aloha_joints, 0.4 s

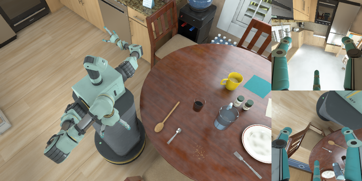R joints 132 32 -80 109 -93 134 128, 310 -120 1272, 0 0 -100, 0 100 0, 142, tips 0 -82 147, 71 41 147, -71 41 147. L joints -45 53 -115 53 -84 33 -59, -619 549 913, -100 5 5, -7 -76 -65, 142, tips 0 82 147, 71 -41 146, -71 -41 146. Torso joints 365. Camera 720 -264 2221, -42 33 -84, 71 70 -8
[-0.783, 0.928, -2.007, 0.918, -1.459, 0.569, -1.036, 1.00, 0.000, 0.082, 0.147, 0.071, -0.041, 0.146, -0.071, -0.041, 0.146, 2.311, 0.553, -1.392, 1.903, -1.618, 2.330, 2.237, 1.00, 0.000, -0.082, 0.147, 0.071, 0.041, 0.147, -0.071, 0.041, 0.147, 0.365]

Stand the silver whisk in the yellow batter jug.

[-0.822, 0.661, -1.937, 0.597, -1.410, 0.562, -1.084, 1.00, 0.000, 0.082, 0.147, 0.071, -0.041, 0.146, -0.071, -0.041, 0.146, 2.311, 0.550, -1.392, 1.902, -1.618, 2.330, 2.238, 1.00, 0.000, -0.082, 0.147, 0.071, 0.041, 0.147, -0.071, 0.041, 0.147, 0.365]
